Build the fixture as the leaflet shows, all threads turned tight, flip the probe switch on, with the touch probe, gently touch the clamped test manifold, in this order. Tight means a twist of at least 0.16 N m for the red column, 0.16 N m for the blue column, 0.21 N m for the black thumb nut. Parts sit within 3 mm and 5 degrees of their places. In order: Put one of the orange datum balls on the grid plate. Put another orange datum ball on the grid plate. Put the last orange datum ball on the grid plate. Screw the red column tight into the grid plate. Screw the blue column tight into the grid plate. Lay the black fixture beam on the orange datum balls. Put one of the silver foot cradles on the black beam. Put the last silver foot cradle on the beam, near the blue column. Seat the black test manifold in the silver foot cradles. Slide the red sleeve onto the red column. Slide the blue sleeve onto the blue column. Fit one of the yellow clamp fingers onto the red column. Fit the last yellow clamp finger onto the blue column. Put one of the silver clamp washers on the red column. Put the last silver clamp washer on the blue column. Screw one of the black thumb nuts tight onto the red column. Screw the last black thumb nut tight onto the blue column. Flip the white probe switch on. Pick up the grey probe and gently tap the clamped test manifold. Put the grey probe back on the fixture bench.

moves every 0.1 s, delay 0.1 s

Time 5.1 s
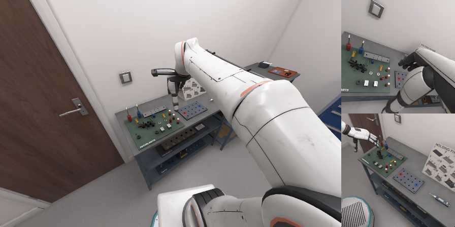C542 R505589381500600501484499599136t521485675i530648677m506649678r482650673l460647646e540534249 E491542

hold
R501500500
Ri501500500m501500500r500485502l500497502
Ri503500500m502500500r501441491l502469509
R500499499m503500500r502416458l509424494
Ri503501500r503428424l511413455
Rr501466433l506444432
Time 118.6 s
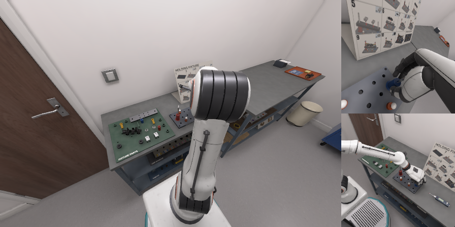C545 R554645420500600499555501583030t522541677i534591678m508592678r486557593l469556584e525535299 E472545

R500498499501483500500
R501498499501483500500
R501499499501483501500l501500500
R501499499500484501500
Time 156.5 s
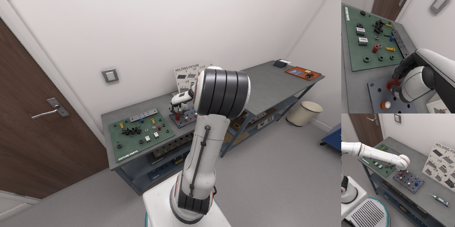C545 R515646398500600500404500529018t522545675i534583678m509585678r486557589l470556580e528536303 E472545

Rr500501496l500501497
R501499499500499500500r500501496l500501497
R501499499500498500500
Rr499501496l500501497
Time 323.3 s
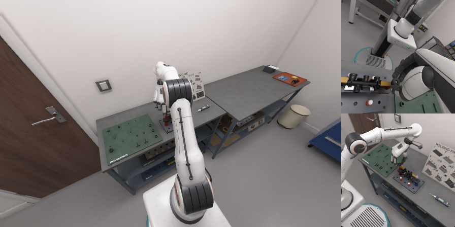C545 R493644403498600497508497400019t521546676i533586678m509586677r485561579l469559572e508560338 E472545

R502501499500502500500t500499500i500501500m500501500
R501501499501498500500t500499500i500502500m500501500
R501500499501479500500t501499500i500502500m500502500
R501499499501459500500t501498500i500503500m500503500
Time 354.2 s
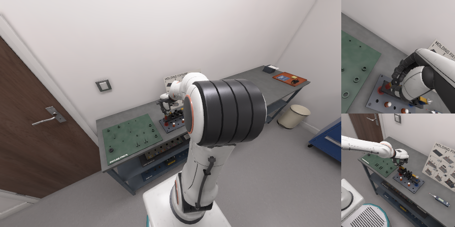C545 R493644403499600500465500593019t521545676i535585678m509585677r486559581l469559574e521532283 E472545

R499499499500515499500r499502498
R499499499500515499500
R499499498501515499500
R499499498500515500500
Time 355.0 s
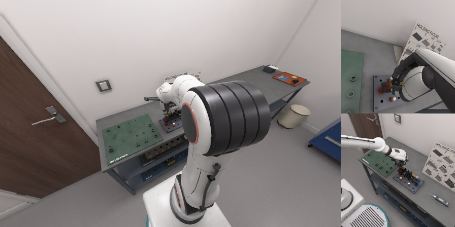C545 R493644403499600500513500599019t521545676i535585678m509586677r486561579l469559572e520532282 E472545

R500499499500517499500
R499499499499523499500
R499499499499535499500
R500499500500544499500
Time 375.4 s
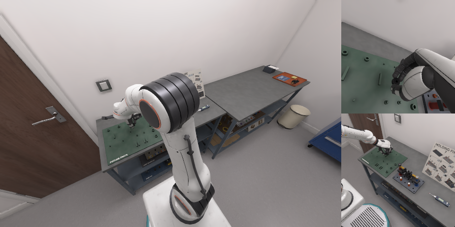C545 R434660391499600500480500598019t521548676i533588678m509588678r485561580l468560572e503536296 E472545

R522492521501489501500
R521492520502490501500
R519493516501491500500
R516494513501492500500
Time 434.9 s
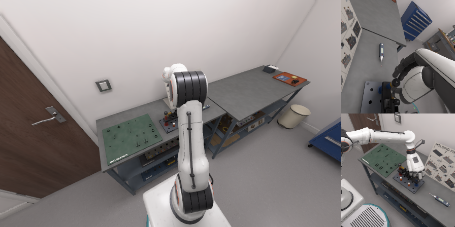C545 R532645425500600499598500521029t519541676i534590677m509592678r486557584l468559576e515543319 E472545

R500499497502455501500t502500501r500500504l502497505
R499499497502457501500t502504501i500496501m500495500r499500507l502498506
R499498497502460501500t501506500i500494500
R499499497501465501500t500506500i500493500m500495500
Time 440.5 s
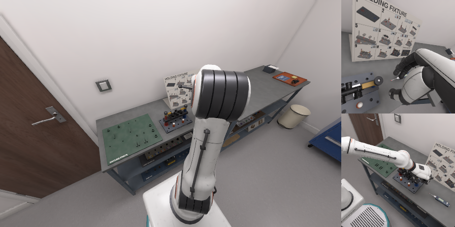C545 R549643426500600499523501597044t521534677i534599678m509599678r486557594l469556584e527535301 E472545

R528507506501488500500
R529507508501488500500
R530507509501487500500
R533508514501485500500
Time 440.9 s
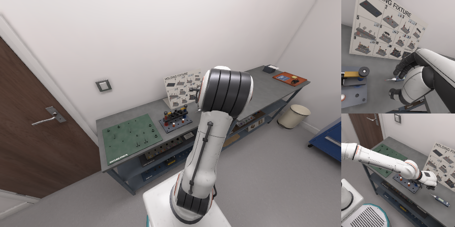C545 R560646429500600499506501600044t521534677i534599678m509599678r486557594l469556584e532538306 E472545

R537510519501484500500
R540511524501483501500
R541510527501483501500
R539510528501484500500
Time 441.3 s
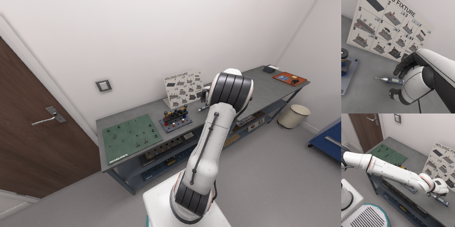C545 R576650438500600499480501598044t521534677i534599678m509599678r486557594l469556584e543546319 E472545

R536509527501485500500
R532509525501487500500
R527509521501490500500
R523509518501491500500
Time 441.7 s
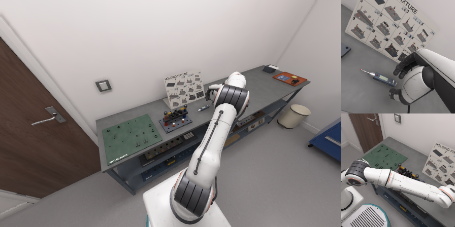C545 R591655450500600499459501591044t521534677i534599678m509599678r486557594l469556584e556565334 E472545

R520511516501492500500
R513520510501495500500
R507522504501498500500
R503513501
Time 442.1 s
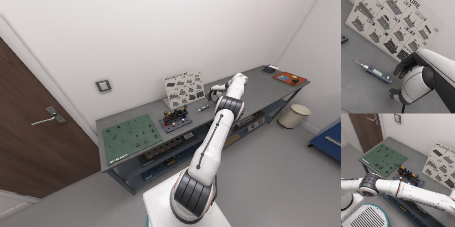C545 R598663456499600499449501586044t521534677i534599678m509599678r486557594l469556584e565586344 E472545

hold
R499498499
hold
R500502499
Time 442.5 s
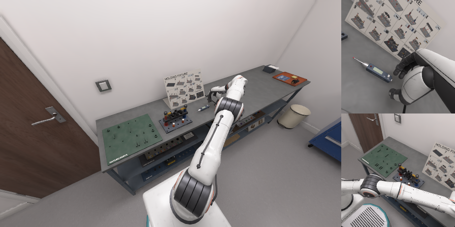C545 R599664456500600500450500586044t521534677i534599678m509599678r486557594l469556584e565586344 E472545

R500511499500499500500
R500519499500498500500
R500517499
R499511498
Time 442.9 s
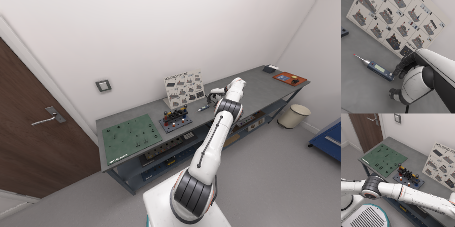C545 R599671456500600499448500585044t521534677i534599678m509599678r486557594l469556584e566589345 E472545

R497505497
R495501496
R493501495
R492499495500499499500
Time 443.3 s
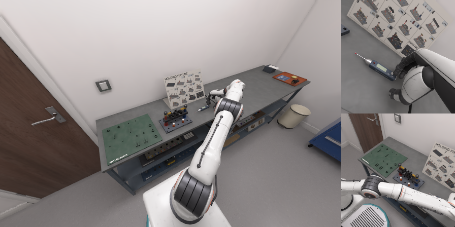C545 R598672456499600500448500586044t521534677i534599678m509599678r486557594l469556584e566588345 E472545

R491493496
R487490498
R479492498
R472498498
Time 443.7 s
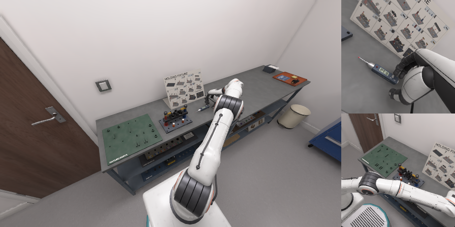C545 R591670455500600500448500585044t521534677i534599678m509599678r486557594l469556584e562580343 E472545

R470501498
R475501498
R486500498
hold
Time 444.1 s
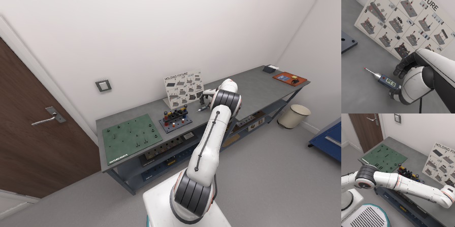C545 R582671454501600500448500585044t521534677i534599678m509599678r486557594l469556584e557575342 E472545

hold
R500499499
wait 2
R499498500
hold
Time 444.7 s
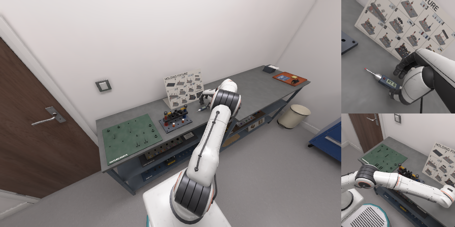C545 R582671454500600500448500585044t521534677i534599678m509599678r486557594l469556584e557575342 E472545

hold
hold
R503499499
R506499499
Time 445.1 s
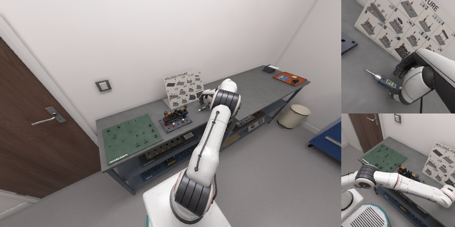C545 R581670455500600500447500585044t521534677i534599678m509599678r486557594l469556584e557575342 E472545

R507499499
R506499499
R506499500
R507499500
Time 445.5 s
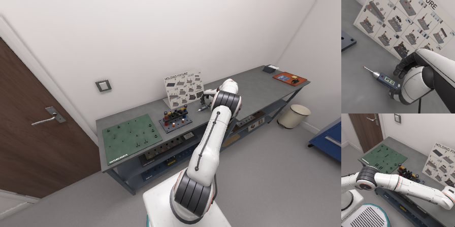C545 R585671455500600500447500585044t521534677i534599678m509599678r486557594l469556584e559577343 E472545

R507500499
R506499499
R506498500
R506499500
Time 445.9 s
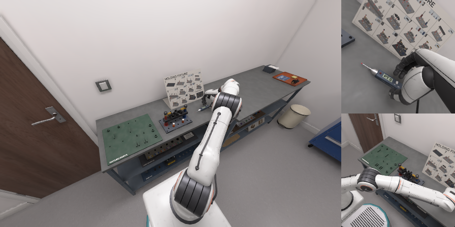C545 R588671455500600500447500585044t521534677i534599678m509599678r486557594l469556584e560579343 E472545

R506499500
R506500499
R506499499
R507499500
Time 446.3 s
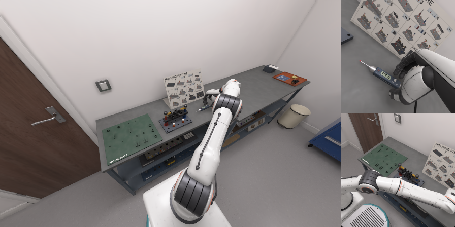C545 R591671456500600500447500585044t521534677i534599678m509599678r486557594l469556584e562581344 E472545

R507499500
R506499499
R506499499
R506498500
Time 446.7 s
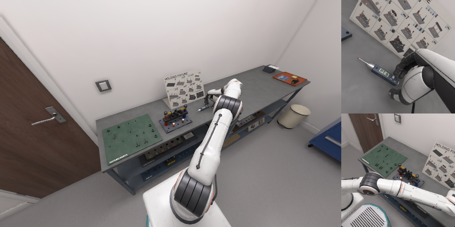C545 R593671456500600500448500585044t521534677i534599678m509599678r486557594l469556584e563583344 E472545

R506499500
R506500500
R506500500
R506499500
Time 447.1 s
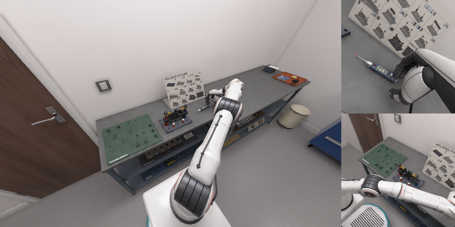C545 R596671456500600500447500585044t521534677i534599678m509599678r486557594l469556584e564586345 E472545

R505500499
R504503499
R501503498
R497502497
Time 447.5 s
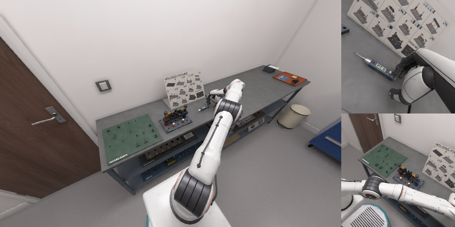C545 R598672457500600500448500585044t521534677i534599678m509599678r486557594l469556584e566589345 E472545

R494500495
R492498494
R493492496
R492488497
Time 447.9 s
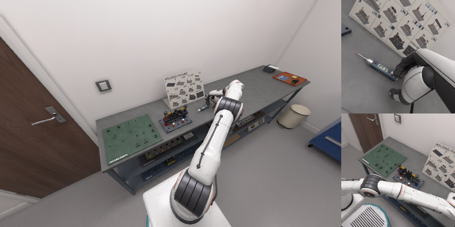C545 R596673455500600500448500585044t521534677i534599678m509599678r486557594l469556584e565586344 E472545

R482491498
R472497499
R468500499500500500500
R472500498
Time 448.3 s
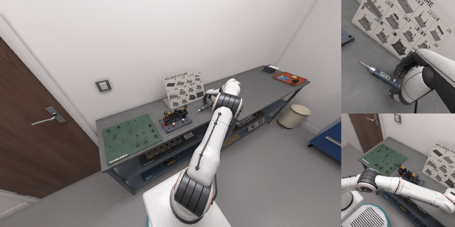C545 R586670455500600500448500585044t521534677i534599678m509599678r486557594l469556584e559577342 E472545

R482500498
hold
R500499499
hold
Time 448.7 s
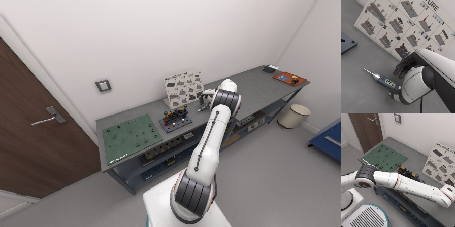C545 R581671455500600500448500585044t521534677i534599678m509599678r486557594l469556584e557575342 E472545

R500500499
R498507497
R497514496
R497517497
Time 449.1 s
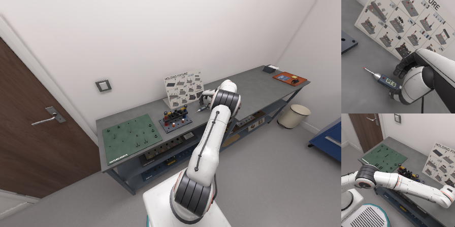C545 R581673454500600500448500585044t521534677i534599678m509599678r486557594l469556584e557575342 E472545

R498515498
R499508499
R500501499
hold
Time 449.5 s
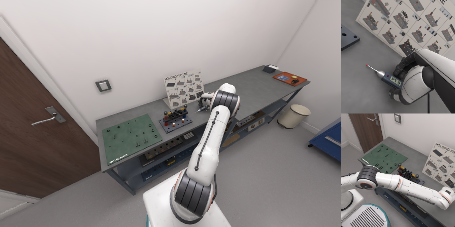C545 R581679454500600500448500585044t521534677i534599678m509599678r486557594l469556584e557577343 E472545

Rt500504500i500496500m500497500
Rt500506500i500494500m500495500
Rt500506500i500494500m500495500
Rt500505500i500494500m500495500
Rt500505500i500494500m500495500
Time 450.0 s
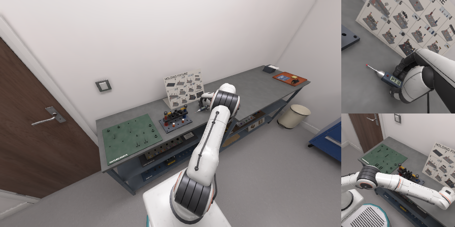C545 R581679454500600500448500585034t522539677i534594678m509595678r486557594l469556584e557577343 E472545

Rt500504500i500494500m500495500
Rt500501500i500494500m500495500
Rt500499500i499499500m500495500
Rt500503499i499497499m500499499
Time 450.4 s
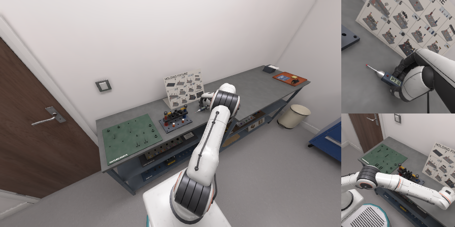C545 R581678454500600500448500585026t522542677i534588679m509589678r486557594l469556584e557577343 E472545

Rt501513497i499494498m500497498r500500498l501500499
Rt502523494i499490497m500493497r500500496l501501496
Rt502528492i498487496m499489496r500500496
Rr500500496l501501496
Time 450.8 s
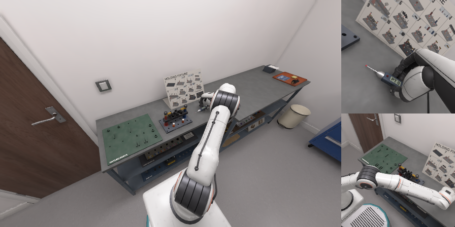C545 R581679454500600500448500585023t521544677i534587678m509588678r486557591l470556582e557577343 E472545

Ri498486496m499488495r500500496l501501497
Rr500500496l501501497
Rr500501496l500501497
Rr500501496l500500497
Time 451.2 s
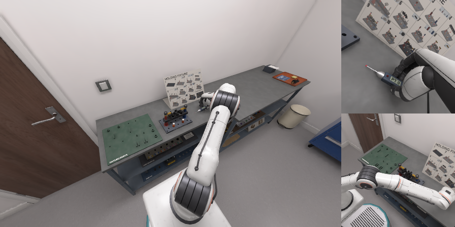C545 R581679454500600500448500585022t521544677i534587679m509588678r486557587l470557578e557577343 E472545

R499497498t503526491i497486495r499501496l500501497
R499486498
R499472498r499501497l500501497
R496460493500501500500
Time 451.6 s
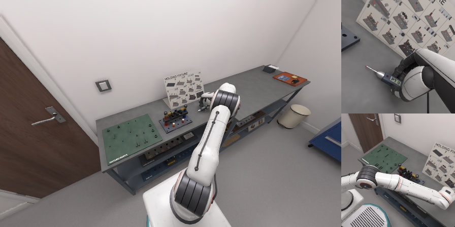C545 R580677454500600500448500585022t521544677i534587679m509588678r486558582l469559575e557576343 E472545

R492458484500503500500
R486464472500505500500r500502499
R480475461499507500500
R476484455499508500500
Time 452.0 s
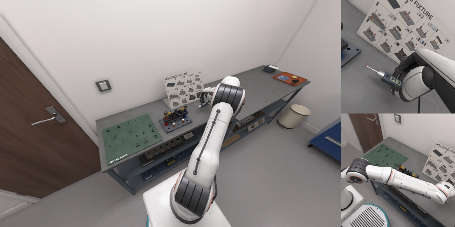C545 R577661447500600501452499588022t521544677i534587678m509588678r486559580l469559573e552562334 E472545

R474489453499508500500
R474491452498510500500
R474492452498512500500
R473491452498515499500
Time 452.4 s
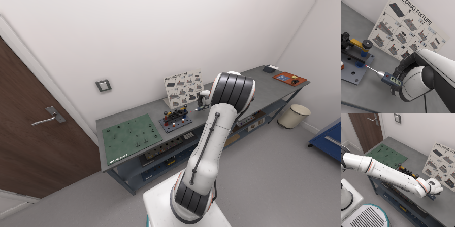C545 R567655428500600501464499593022t521544677i534587678m509588678r486560580l469559572e542544316 E472545

R473491455498518499500
R478492465498517499500
R484494476498515499500
R486495481498515500500
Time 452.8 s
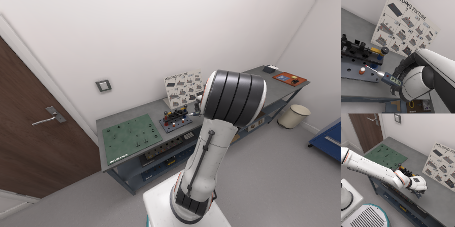C545 R556652410501600500489500599022t521544677i534587678m509588678r486560580l469559572e530534296 E472545

R486495481498514500500
R488495484498513499500
R491496488499512499500
R491497491499512499500
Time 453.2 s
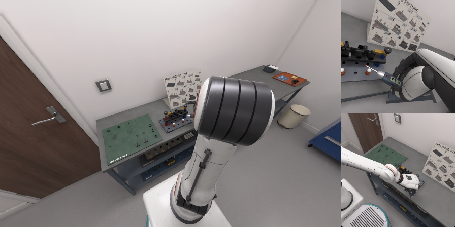C545 R550650401501600498514502599022t521544677i534587678m509588678r486560580l469559572e524532283 E472545

R491496491499512499500
R492496491499512499500
R492496491499513499500
R491496491499514498500
